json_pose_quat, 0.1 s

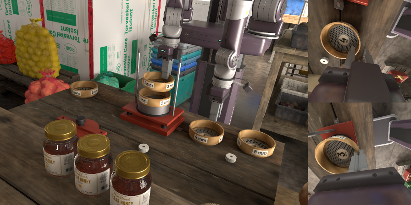R 318 -89 924, 0 -1 -100, -100 1 0, 4. L 329 138 826, -1 0 -100, -100 -1 1, 28. Base. Camera 1164 326 1241, -80 -43 -42, -51 86 9
{"right": {"position": [0.318, -0.089, 0.924], "rotation": [0.006, 0.704, -0.710, 0.004], "gripper": 0.004}, "left": {"position": [0.329, 0.138, 0.826], "rotation": [0.002, 0.712, -0.702, -0.004], "gripper": 0.028}, "base": [0.000, 0.000, 0.000]}

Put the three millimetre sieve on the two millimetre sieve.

{"right": {"position": [0.344, -0.082, 0.919], "rotation": [0.001, 0.704, -0.711, 0.004], "gripper": 0.000}, "left": {"position": [0.330, 0.137, 0.826], "rotation": [0.000, 0.712, -0.702, -0.004]}}
